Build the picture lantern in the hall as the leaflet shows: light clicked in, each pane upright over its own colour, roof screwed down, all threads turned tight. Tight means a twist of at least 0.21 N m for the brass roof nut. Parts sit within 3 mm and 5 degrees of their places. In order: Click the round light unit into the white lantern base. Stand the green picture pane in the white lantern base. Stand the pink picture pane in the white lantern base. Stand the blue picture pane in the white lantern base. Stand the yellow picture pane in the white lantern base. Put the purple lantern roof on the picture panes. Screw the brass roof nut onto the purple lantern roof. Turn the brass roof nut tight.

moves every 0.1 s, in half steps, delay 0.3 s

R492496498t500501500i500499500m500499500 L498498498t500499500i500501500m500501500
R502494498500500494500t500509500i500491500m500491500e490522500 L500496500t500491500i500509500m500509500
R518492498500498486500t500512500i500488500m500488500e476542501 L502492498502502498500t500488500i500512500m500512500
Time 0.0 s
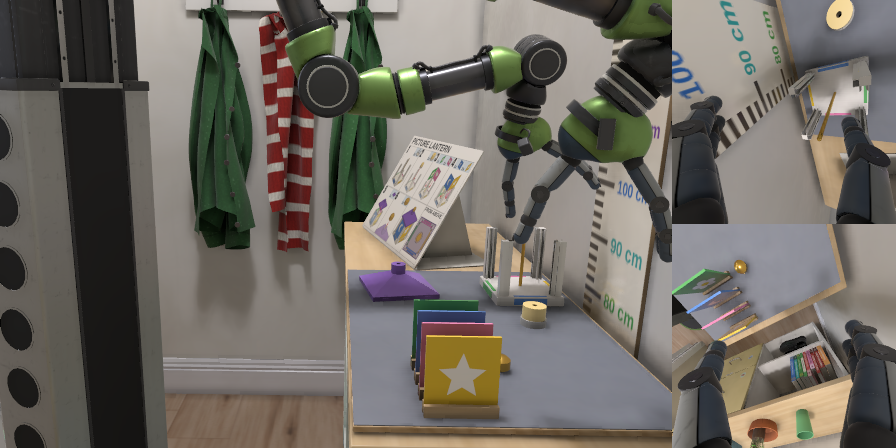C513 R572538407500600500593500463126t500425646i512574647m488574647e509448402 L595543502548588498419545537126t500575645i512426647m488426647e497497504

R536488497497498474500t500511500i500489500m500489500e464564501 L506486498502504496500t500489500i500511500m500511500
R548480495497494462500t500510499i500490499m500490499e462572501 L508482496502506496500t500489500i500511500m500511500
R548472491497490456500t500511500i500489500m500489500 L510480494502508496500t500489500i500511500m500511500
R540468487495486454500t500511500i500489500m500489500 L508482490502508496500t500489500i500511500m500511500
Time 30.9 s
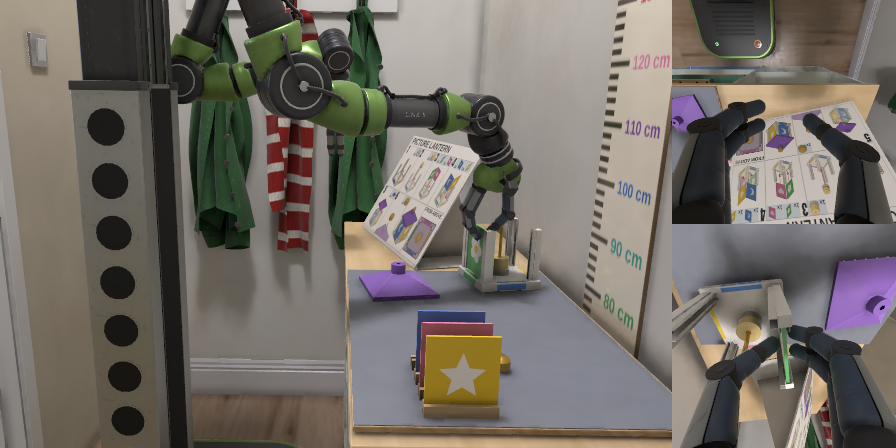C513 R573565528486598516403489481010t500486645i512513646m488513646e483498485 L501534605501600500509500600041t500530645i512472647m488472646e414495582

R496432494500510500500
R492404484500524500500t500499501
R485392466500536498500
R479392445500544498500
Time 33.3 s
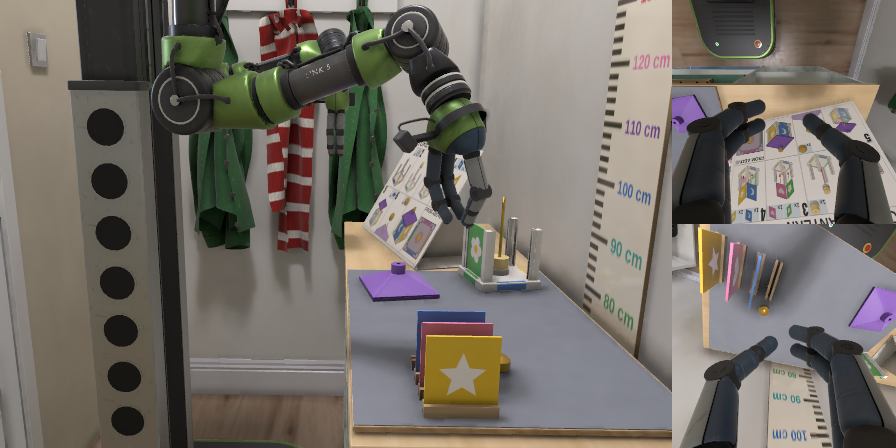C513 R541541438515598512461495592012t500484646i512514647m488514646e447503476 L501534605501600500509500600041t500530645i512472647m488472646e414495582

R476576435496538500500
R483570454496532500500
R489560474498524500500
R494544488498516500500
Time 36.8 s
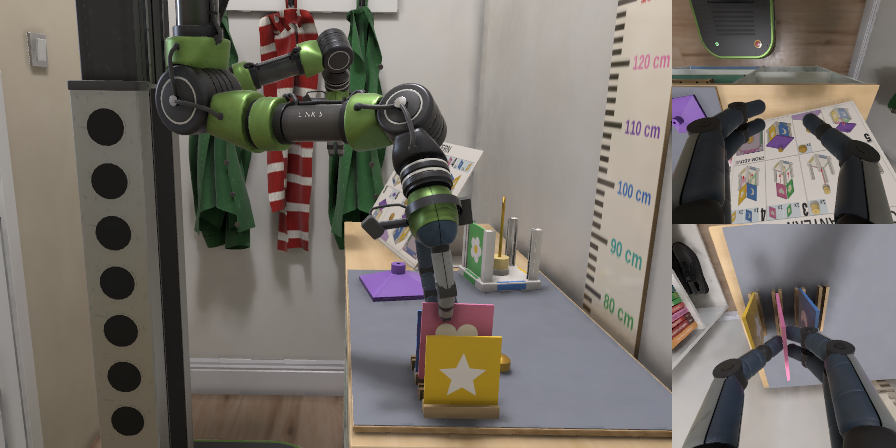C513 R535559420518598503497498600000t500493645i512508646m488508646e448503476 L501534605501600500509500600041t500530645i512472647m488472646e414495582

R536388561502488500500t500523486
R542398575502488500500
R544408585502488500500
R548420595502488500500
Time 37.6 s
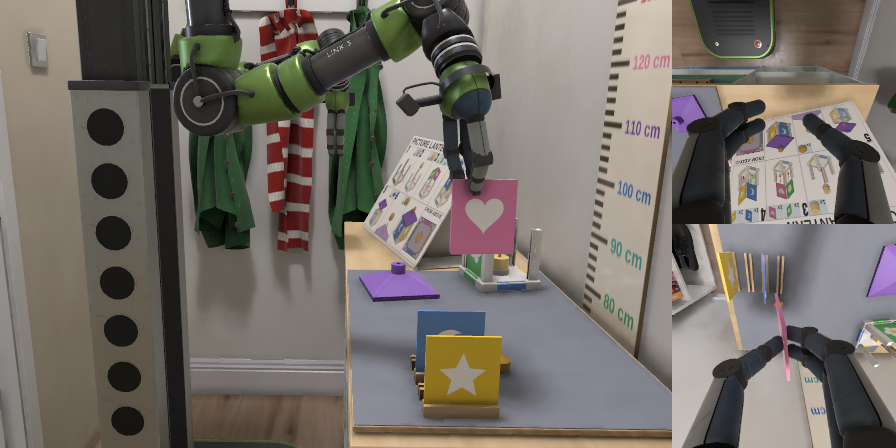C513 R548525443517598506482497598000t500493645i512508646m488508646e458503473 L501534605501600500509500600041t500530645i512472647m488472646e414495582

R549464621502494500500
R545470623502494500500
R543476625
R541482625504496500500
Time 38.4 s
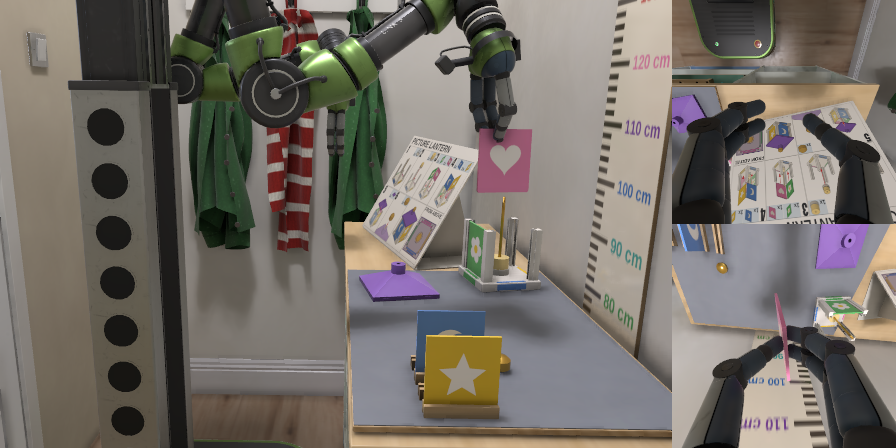C513 R565514486516598509476495597000t500493645i512508646m488508646e478500480 L501534605501600500509500600041t500530645i512472647m488472646e414495582

R529510629
R527518629504502500500
R525526627
R521536623504504500500
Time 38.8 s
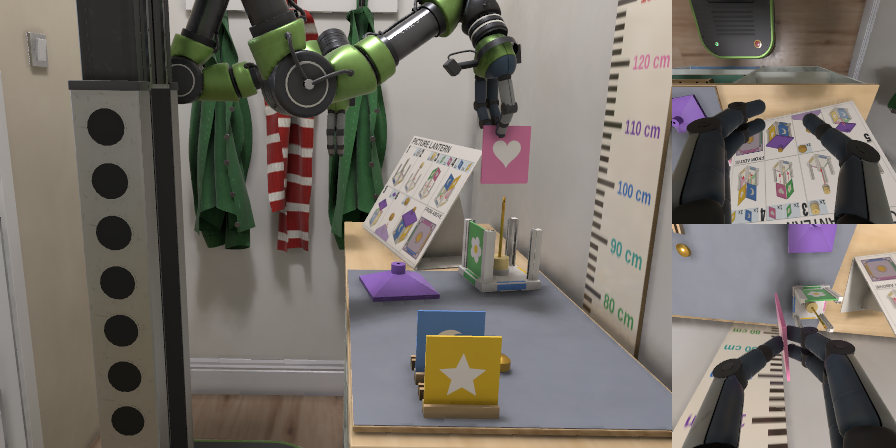C513 R571515508516598510476494597000t500493645i512508646m488508646e487496489 L501534605501600500509500600041t500530645i512472647m488472646e414495582

R517544620t500522487i500480489m500480489
R513554608502504500500
R508560592502504500500
R504562568502506498500
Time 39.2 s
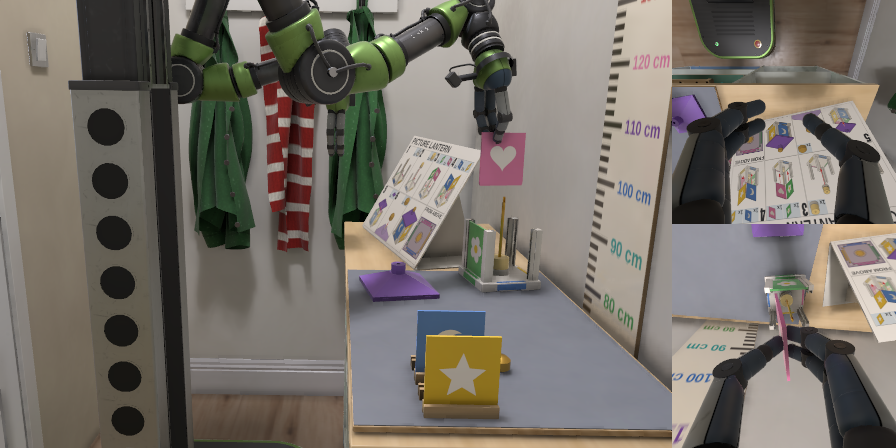C513 R576521531516598511478493597000t500493645i512508646m488508646e493491499 L501534605501600500509500600041t500530645i512472647m488472646e414495582

R501558544
R501546522502504498500
R498534508
R498518502
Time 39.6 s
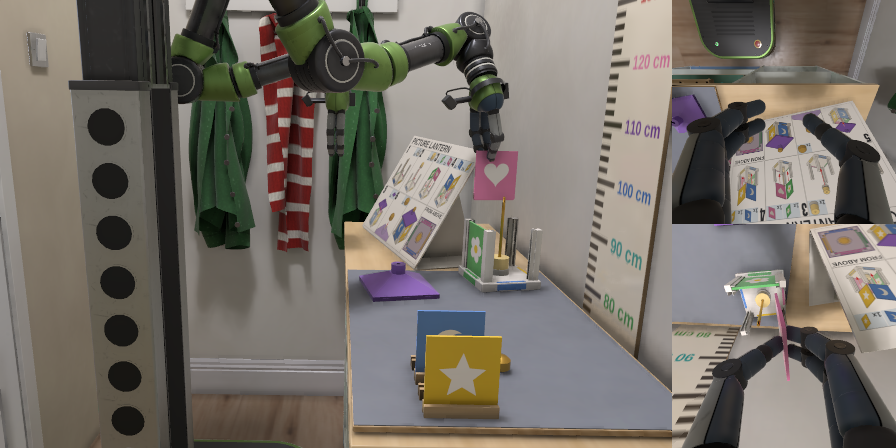C513 R577532545517598510481493598000t500493645i512508646m488508646e495487505 L501534605501600500509500600041t500530645i512472647m488472646e414495582

R498508500502500500500
R498502498
hold
hold
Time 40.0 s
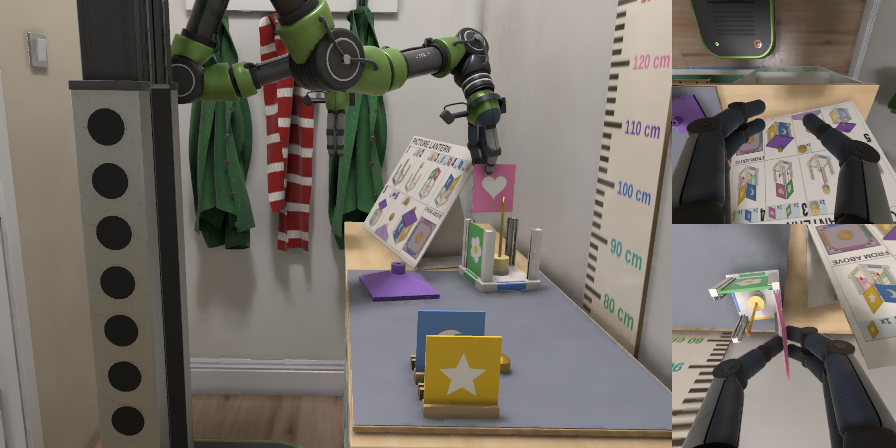C513 R577536546517598511482492598000t500493645i512508646m488508646e496487506 L501534605501600500509500600041t500530645i512472647m488472646e414495582

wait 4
R498496496
hold
hold
hold
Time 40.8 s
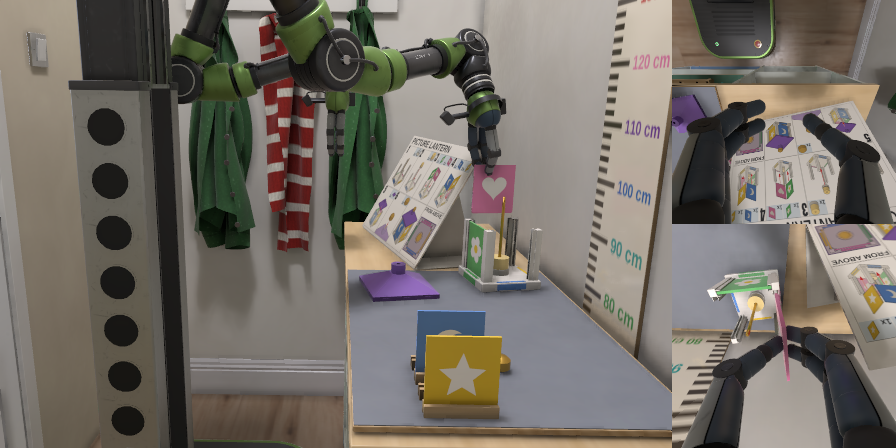C513 R577536546517598511482492598000t500493645i512508646m488508646e495487506 L501534605501600500509500600041t500530645i512472647m488472646e414495582

R498506496504500500500
R500514494506500502500
R500522494
R498524496
R498530498
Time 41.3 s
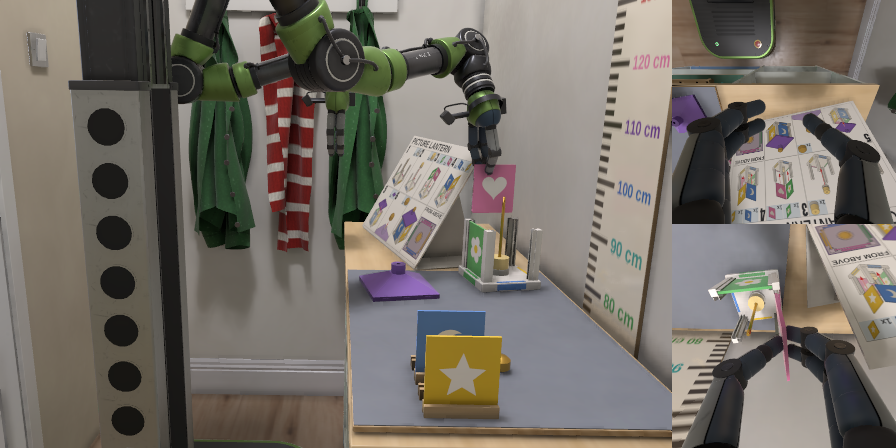C513 R577537546517598512482491598000t500493645i512508646m488508646e495487505 L501534605501600500509500600041t500530645i512472647m488472646e414495582

R498540498
R498560500
R498576498
R498584498
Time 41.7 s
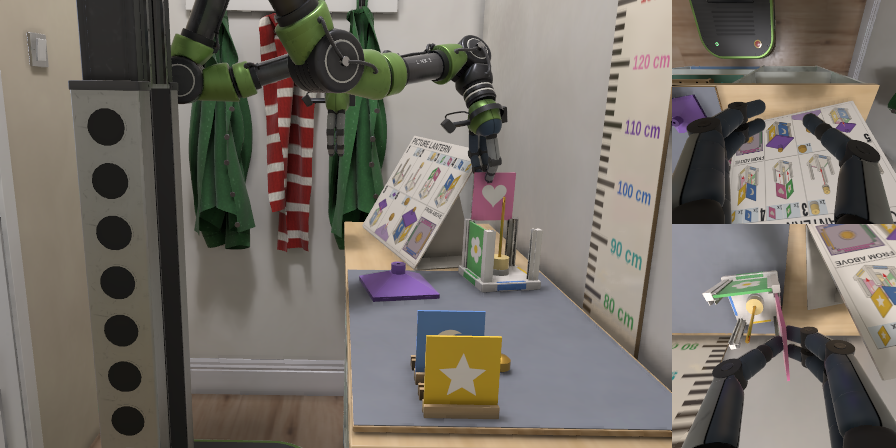C513 R577542545516598514482489598000t500493645i512508646m488508646e495488504 L501534605501600500509500600041t500530645i512472647m488472646e414495582

R498580498502500498500
R496566498
R496550498
R498534498t500522488i500480489m500479488
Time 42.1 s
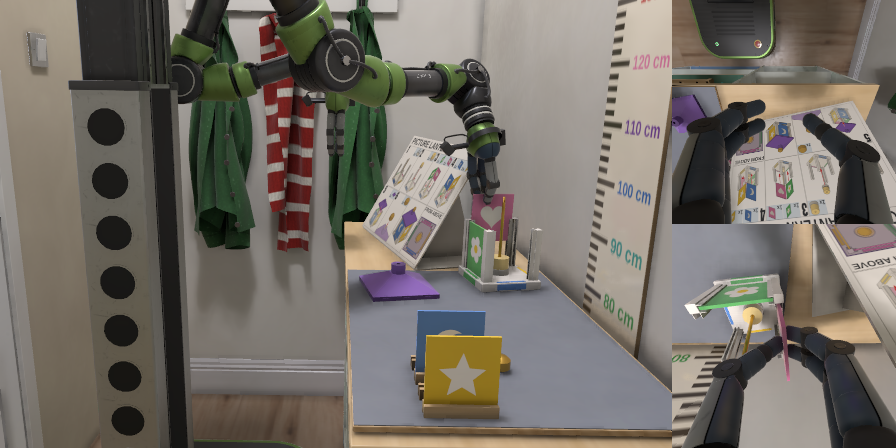C513 R578555545516598514482489598000t500493645i512508646m488508646e496487505 L501534605501600500509500600041t500530645i512472647m488472646e414495582

R498522498
R498512498500500500500
hold
hold
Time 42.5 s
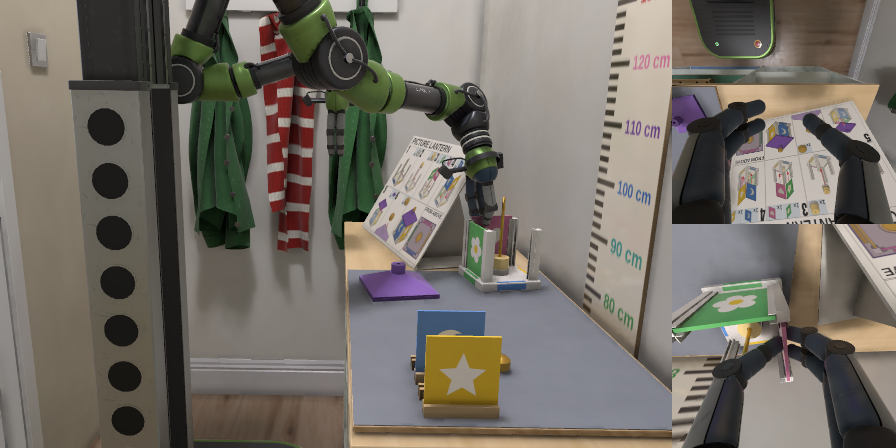C513 R577564545516598514482489598000t500493645i512507646m488508646e497486506 L501534605501600500509500600041t500530645i512472647m488472646e414495582

hold
Rt500511495i500489495m500489495
Rt500499500i500499500m500499500
Rt500499500i500501500m500501500
Rt500498500i500503500m500503500
Rt500497500i500504500m500504500
Rt500495500i500504500m500504500
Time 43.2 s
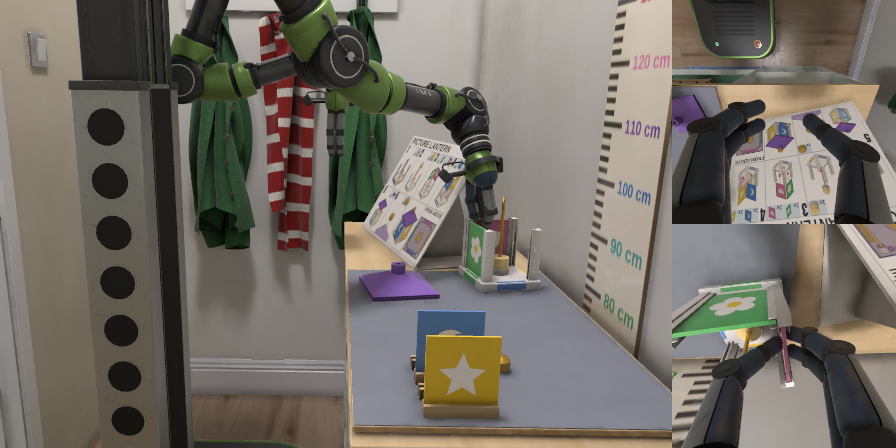C513 R577565545516598514482489598001t500491645i512509647m488509646e497486506 L501534605501600500509500600041t500530645i512472647m488472646e414495582

Rt500495500
Ri500502500m500502500
hold
Ri500501500
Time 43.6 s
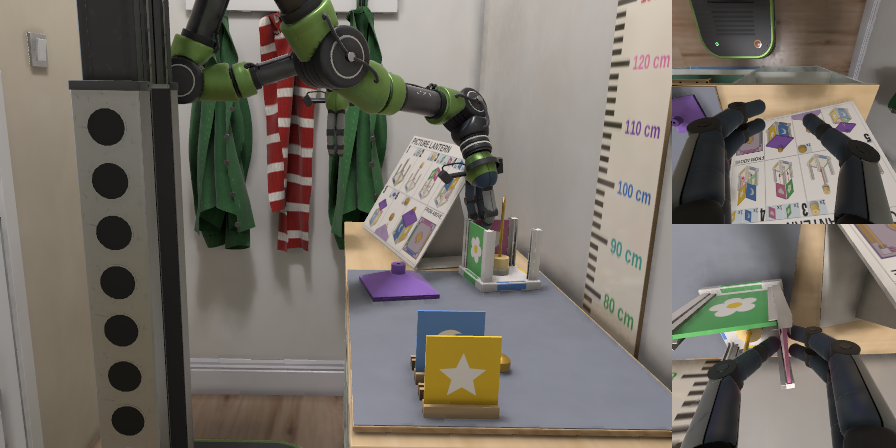C513 R577566545516598514482489598009t500486645i512513646m488513646e497486506 L501534605501600500509500600041t500530645i512472647m488472646e414495582

R498488500
R498468500
R496454490
R489452474
R479460449498502500500
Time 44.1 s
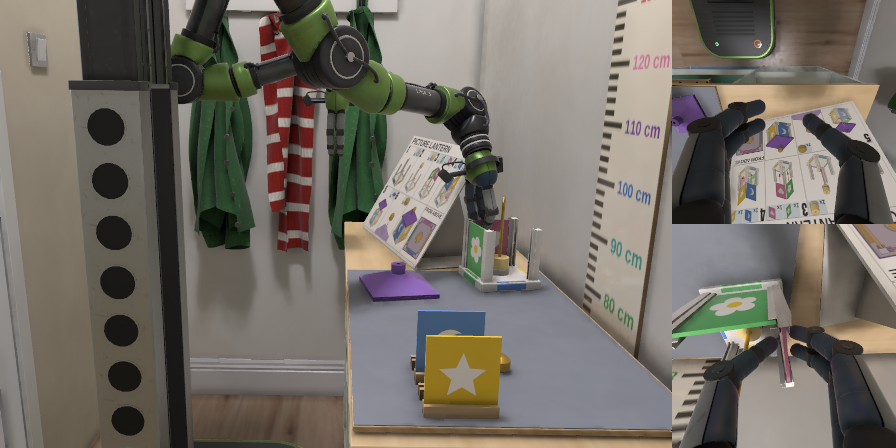C513 R577564545516598514482489598012t500485645i512514646m488514646e497486506 L501534605501600500509500600041t500530645i512472647m488472646e414495582

R468468419498504500500
R461478393498506500500
R455486381498506500500
R453492375496506500500
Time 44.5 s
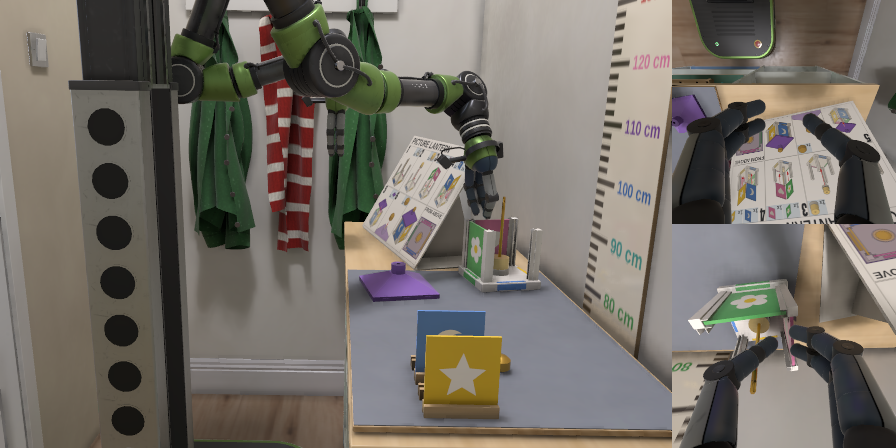C513 R575556538516598514483489598012t500485645i512514647m488514646e491491500 L501534605501600500509500600041t500530645i512472647m488472646e414495582

R453496375
R453500377496506500500
R453502377
R453504377496506500500
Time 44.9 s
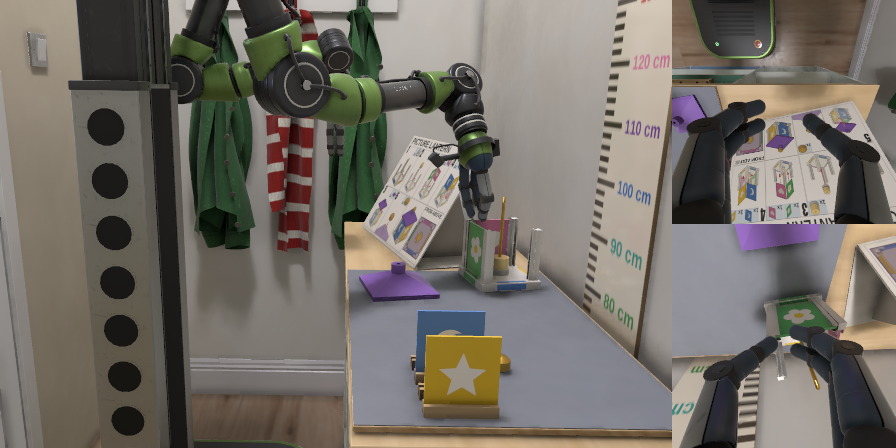C513 R567554517517598512486491599012t500485645i512514647m488514646e479499488 L501534605501600500509500600041t500530645i512472647m488472646e414495582

R453504377496506500500
R453506377496506500500
R453506377496506500500
R453508379
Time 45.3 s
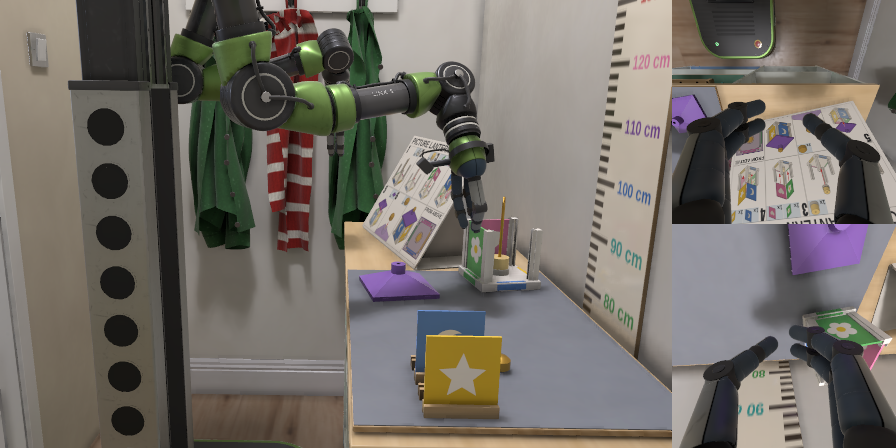C513 R559555495517598510489492599012t500485645i512514647m488514646e466502479 L501534605501600500509500600041t500530645i512472647m488472646e414495582

R453508379496506500500
R453510379496506500500
R453512379494506500500
R453512379
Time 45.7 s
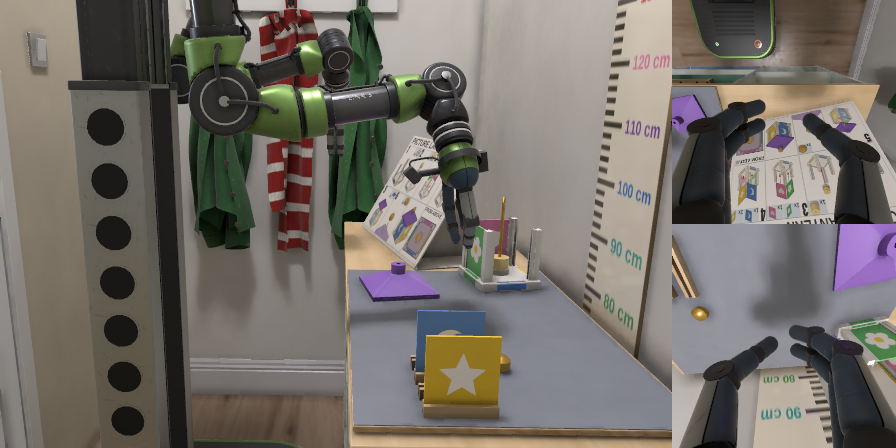C513 R551556474517598508492493599012t500485645i512514647m488514646e455503474 L501534605501600500509500600041t500530645i512472647m488472646e414495582

R453512379496506498500
R455514383496506500500
R457516391496506500500
R466514405496504500500
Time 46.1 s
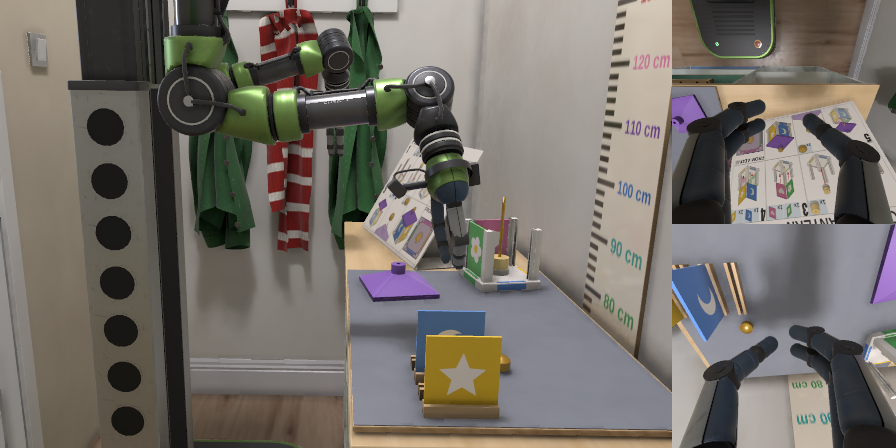C513 R543558452517598506495495600012t500485645i512514647m488514646e447503474 L501534605501600500509500600041t500530645i512472647m488472646e414495582

R470514421496504500500
R476512441
R483512460496502500500
R489508476
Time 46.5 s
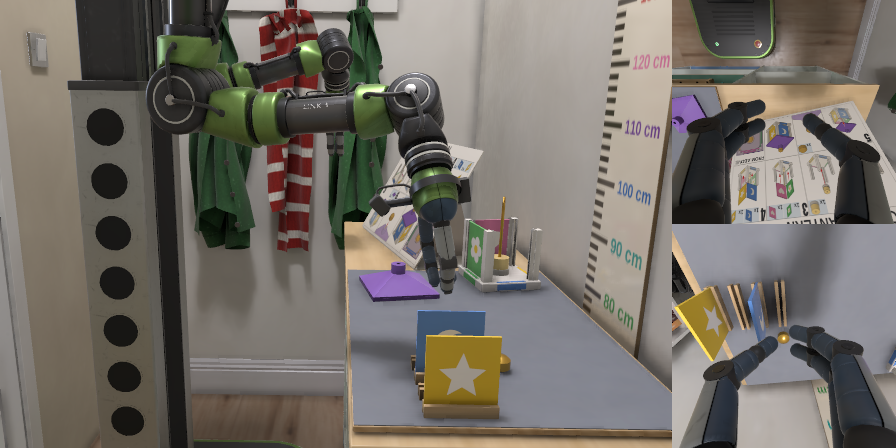C513 R537561435517598504498496600012t500485645i512514647m488514646e445503476 L501534605501600500509500600041t500530645i512472647m488472646e414495582

hold
R498502496
hold
hold
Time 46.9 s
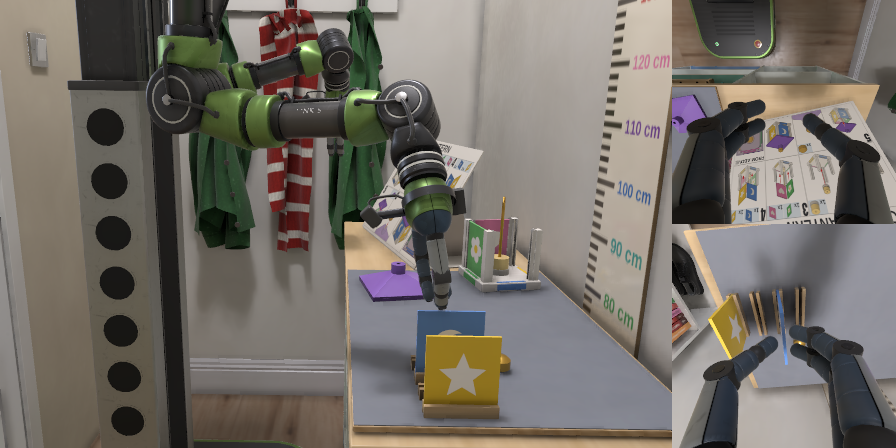C513 R535563429517598503498498600012t500485645i512514647m488514646e445503477 L501534605501600500509500600041t500530645i512472647m488472646e414495582

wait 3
R500498502
hold
R500500502
hold
hold
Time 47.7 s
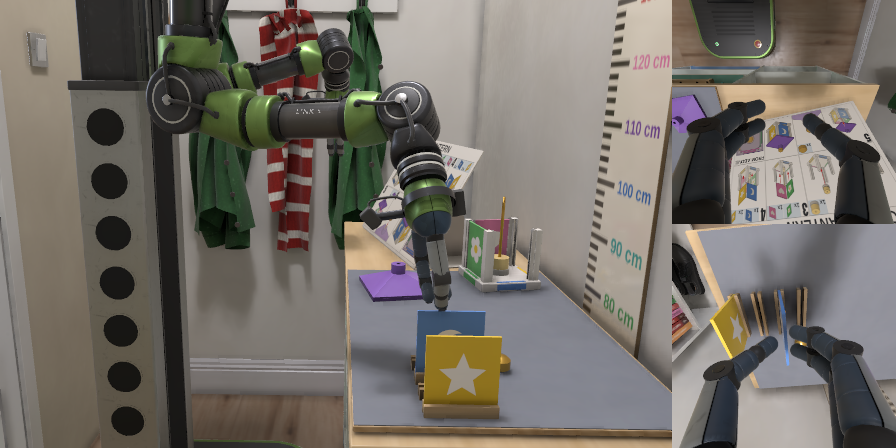C513 R535563429517598502499498600012t500485645i512514647m488514646e445503477 L501534605501600500509500600041t500530645i512472647m488472646e414495582

hold
R498516502
R498530504
R498536502
R500530500
R498518500
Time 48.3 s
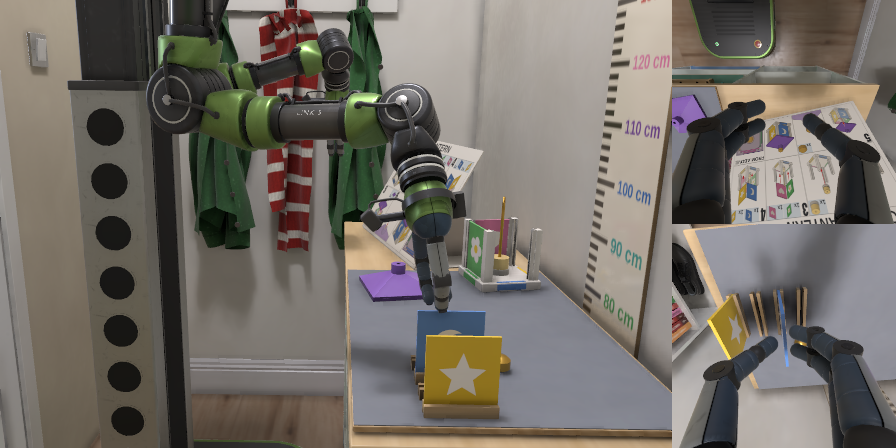C513 R535566430517599502499498600012t500485645i512514647m488514646e445503477 L501534605501600500509500600041t500530645i512472647m488472646e414495582

R498508500
hold
hold
hold
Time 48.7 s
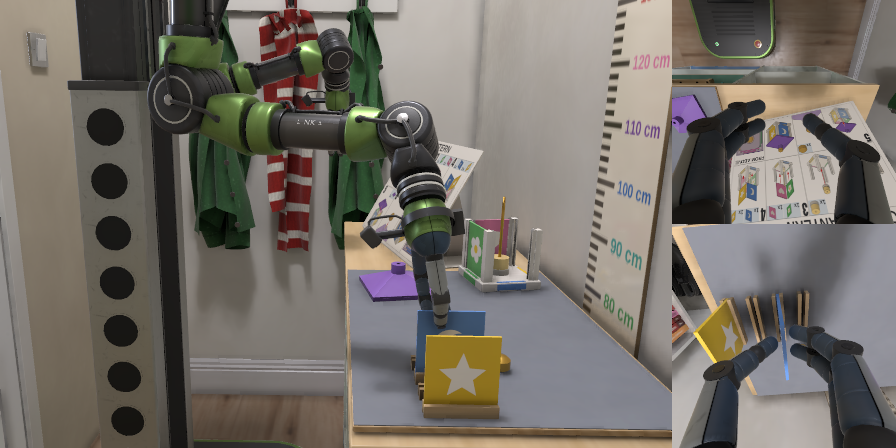C513 R535570430517598502499498600012t500485645i512514647m488514646e445503477 L501534605501600500509500600041t500530645i512472647m488472646e414495582

Rt500504500i500495500m500496500
hold
Rt500504500i500495500m500496500
Rt500504500i500495500m500495500
Rt500504500i500495500
Rt500502500i500498500m500495500
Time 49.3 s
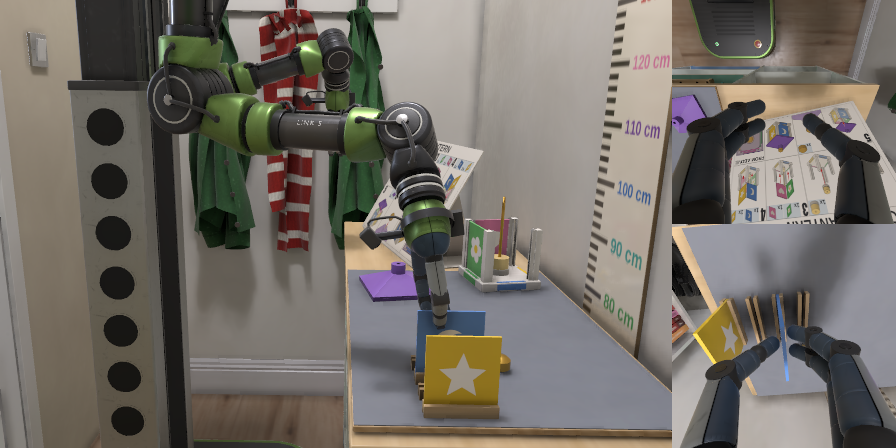C513 R535570430517598502499498600006t500488645i512510647m488511646e445503477 L501534605501600500509500600041t500530645i512472647m488472646e414495582

Rt500504498i500496498m500497498
Rt500514493i500489494m500490495
Rt500522487i500482491m500484491
Rt500524486i500481490m500481491
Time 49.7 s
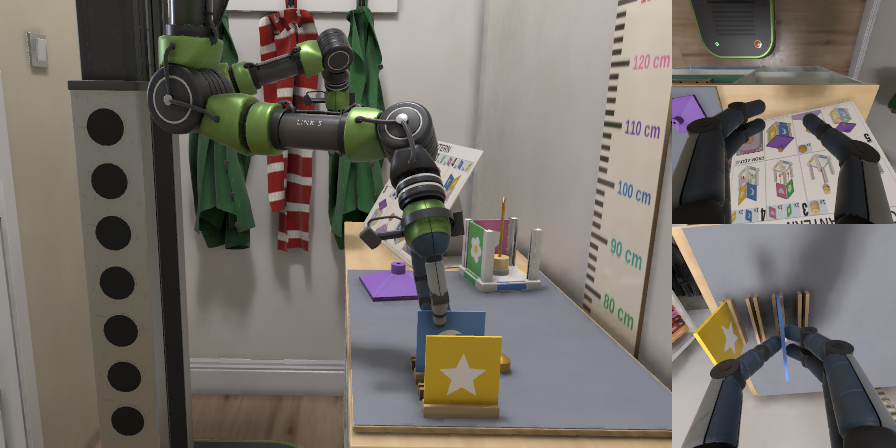C513 R535570430517598502499498600001t500490646i512508647m488508647e445503477 L501534605501600500509500600041t500530645i512472647m488472646e414495582

R500488500
R500470502t500522487i500481490m500482491
R502452510
R509442524500498500500
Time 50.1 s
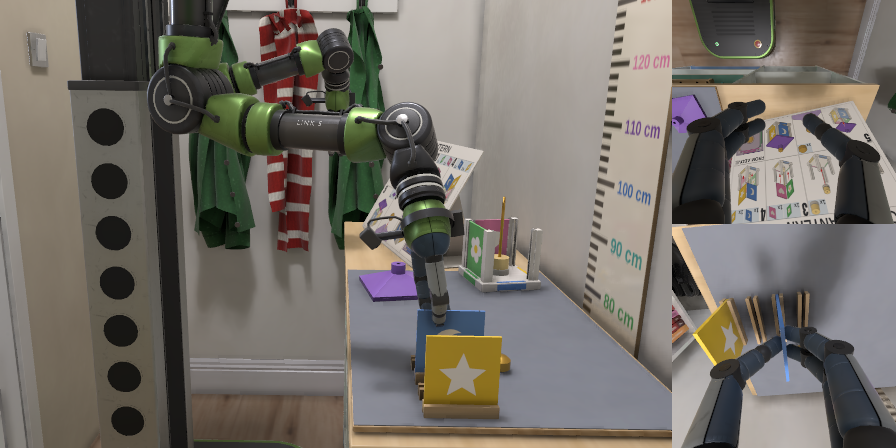C513 R535570430517598502499498600000t500492644i512507646m488507646e445503477 L501534605501600500509500600041t500530645i512472647m488472646e414495582

R523440547502496500500
R538442575
R549446597502494498500
R555450609502494500500
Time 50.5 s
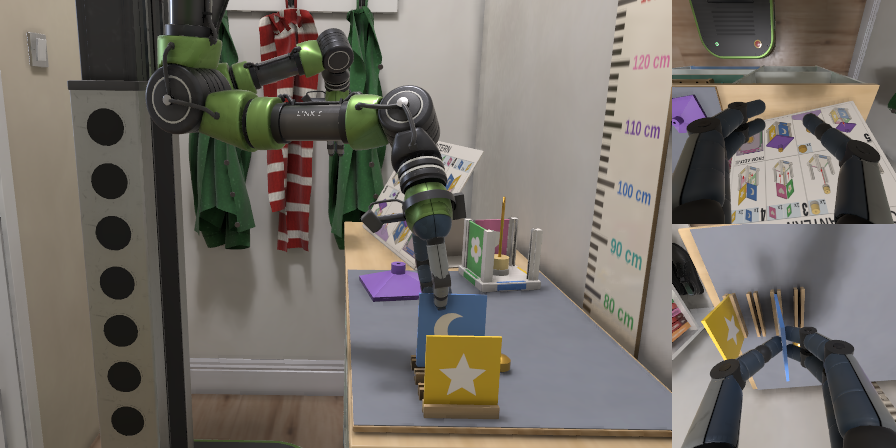C513 R536562432517598502498498600000t500492644i512507646m488507646e445503476 L501534605501600500509500600041t500530645i512472647m488472646e414495582

R557454615504492500500
R559458616504494500500
R559462616504494500500
R559466616504494500500
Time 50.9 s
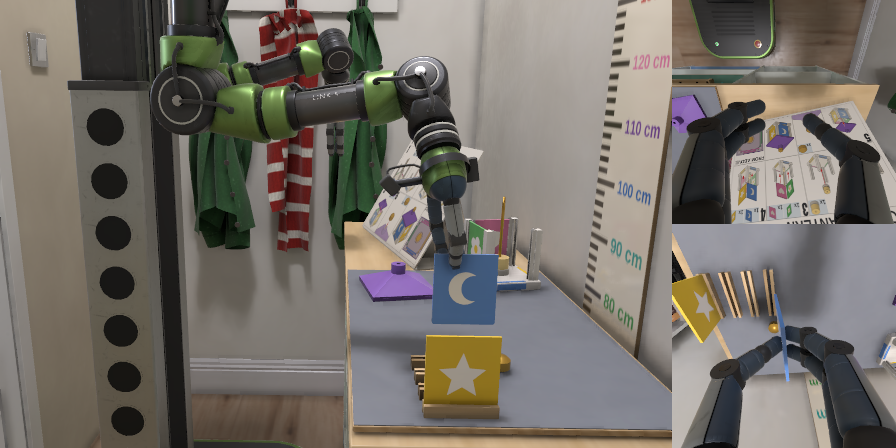C513 R544552449517598503495498600000t500492644i512507646m488507646e449503474 L501534605501600500509500600041t500530645i512472647m488472646e414495582

R559466616504494500500
R559468618504494500500
R559468618504492500500
R559470618504492500500
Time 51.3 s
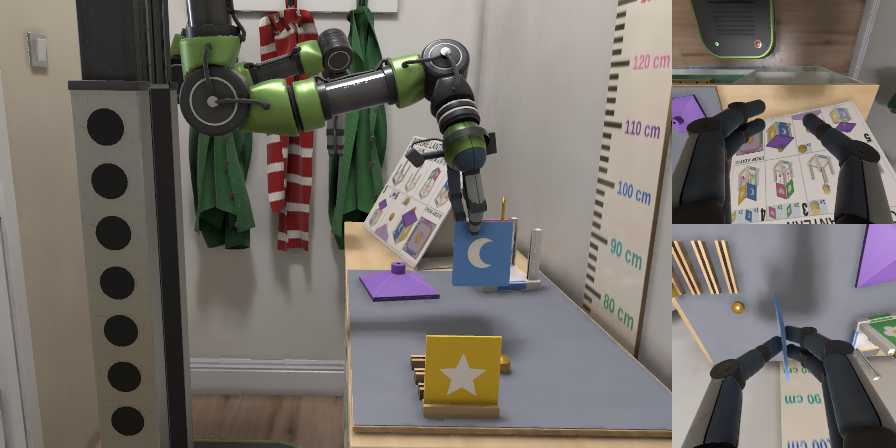C513 R555546469517598505491496600000t500492644i512507646m488507646e460503475 L501534605501600500509500600041t500530645i512472647m488472646e414495582

R559472616504494500500
R557474617504494500500
R555476613504494500500t500522488m500481490
R553478607504494498500
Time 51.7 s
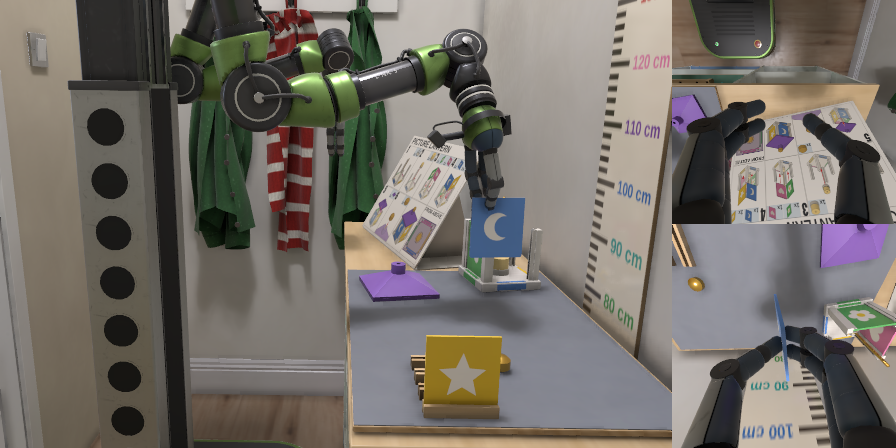C513 R566541490517598507487495599000t500492644i512507646m488507646e474501481 L501534605501600500509500600041t500530645i512472647m488472646e414495582

R546482595504494498500
R538486581
R530492561502496500500
R519498542
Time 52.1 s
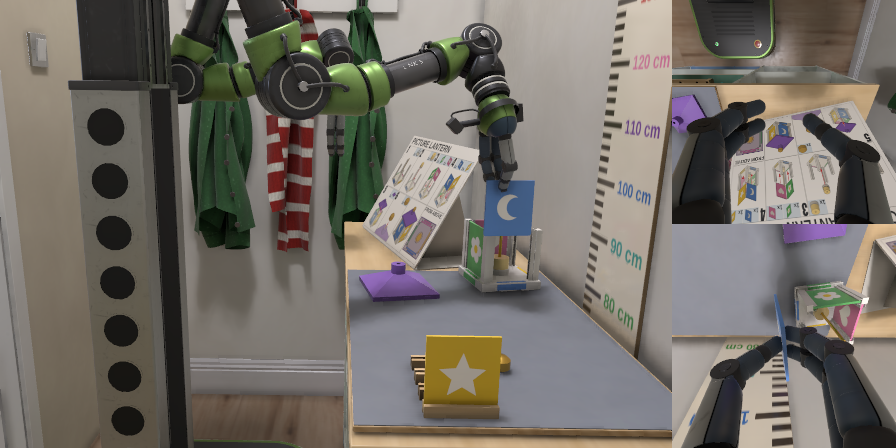C513 R576537510517598510484493598000t500492644i512507646m488507646e487496489 L501534605501600500509500600041t500530645i512472647m488472646e414495582

R511500522
R504500510
hold
hold
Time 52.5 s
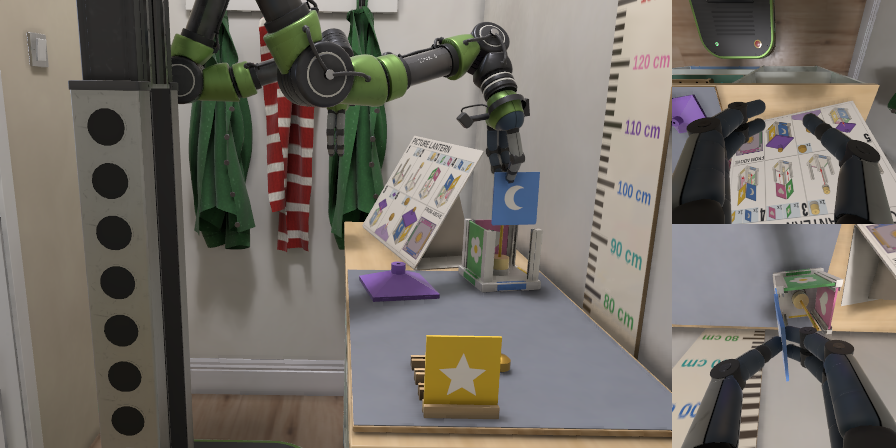C513 R581536520517598511482493598000t500492644i512507646m488507646e492492494 L501534605501600500509500600041t500530645i512472647m488472646e414495582

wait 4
R496498498
hold
hold
hold
R498506496504500500500
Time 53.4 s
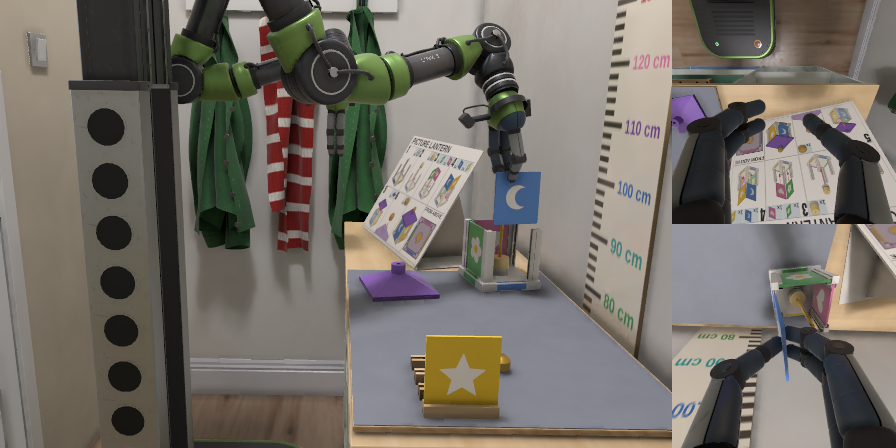C513 R582536521517598511482492598000t500492644i512507646m488507646e492492494 L501534605501600500509500600041t500530645i512472647m488472646e414495582

R498514496508498502500
R498522496508498502500
R498524496
R498532498
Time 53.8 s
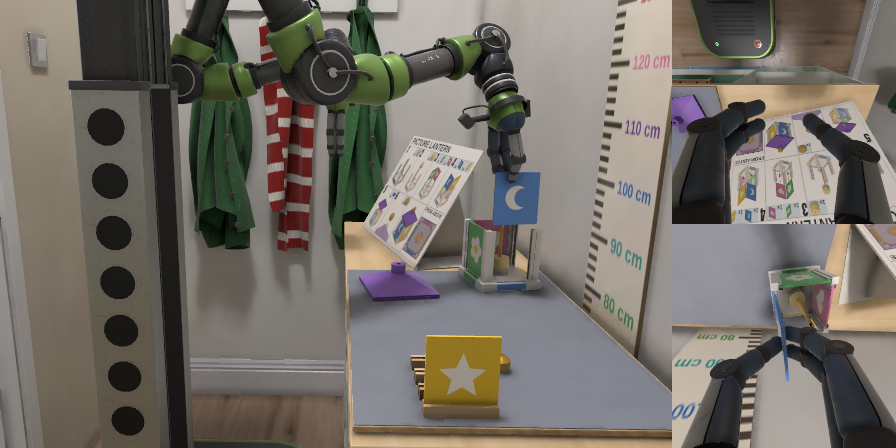C513 R581537521516598513481490598000t500492644i512507646m488507646e492493493 L501534605501600500509500600041t500530645i512472647m488472646e414495582

R498540498
R498560498
R498576498
R498584498
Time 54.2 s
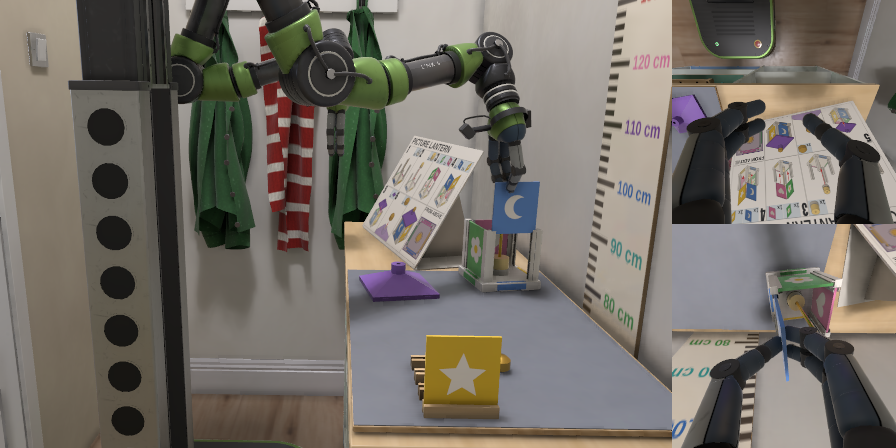C513 R581543521516598515481488597000t500492644i512507646m488507646e492493492 L501534605501600500509500600041t500530645i512472647m488472646e414495582

R498580500
R498564500
R498548500
R498534498
